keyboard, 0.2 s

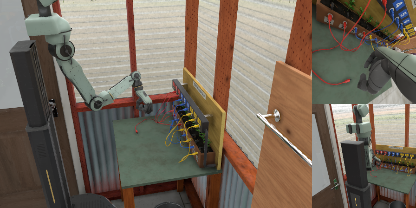R -119 964 1780, -30 94 -13, 86 21 -46, 12, tips 22 34 129, 23 79 130, 8 52 90, -14 49 80. Base. Camera 1121, -1 45 89, 100 2 0

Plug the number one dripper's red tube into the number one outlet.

> a3 f3 w2 k1 q8 j4
